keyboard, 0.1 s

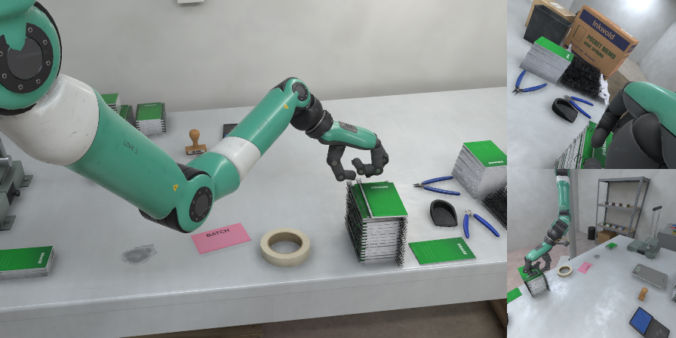R 214 710 1121, 16 99 0, 99 -16 -5, 6, tips 24 39 133, 26 77 135, 9 54 92. Camera 857, -2 52 86, 100 4 0

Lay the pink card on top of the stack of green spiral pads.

> a4 r11
